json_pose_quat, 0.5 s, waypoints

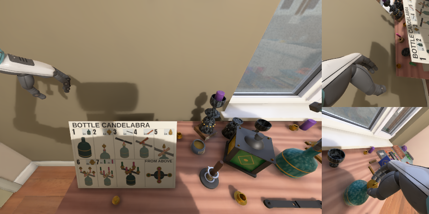R 419 -555 175, -2 2 -100, 35 -94 -3, 27, tips 15 26 124, 21 67 125, 4 69 125. L 541 376 314, 23 23 -95, -70 71 0, 50, tips 15 -14 125, 21 -79 125, 4 -80 125. Base. Head 0 39. Camera 216 0 512, 77 0 -63, 0 -100 0
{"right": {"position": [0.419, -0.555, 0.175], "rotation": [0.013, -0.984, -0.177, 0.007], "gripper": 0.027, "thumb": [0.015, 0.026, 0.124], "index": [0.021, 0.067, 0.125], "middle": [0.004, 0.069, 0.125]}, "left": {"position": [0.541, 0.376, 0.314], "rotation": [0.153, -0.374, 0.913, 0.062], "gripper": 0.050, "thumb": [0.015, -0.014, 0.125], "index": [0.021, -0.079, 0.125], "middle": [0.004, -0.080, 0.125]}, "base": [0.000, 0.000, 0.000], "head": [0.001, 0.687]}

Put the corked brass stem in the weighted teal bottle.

{"right": {"position": [0.419, -0.555, 0.170], "rotation": [0.013, -0.984, -0.178, 0.006], "gripper": 0.012, "thumb": [0.017, 0.047, 0.118], "index": [0.021, 0.053, 0.121], "middle": [0.005, 0.061, 0.123]}, "left": {"rotation": [0.152, -0.374, 0.913, 0.061]}}
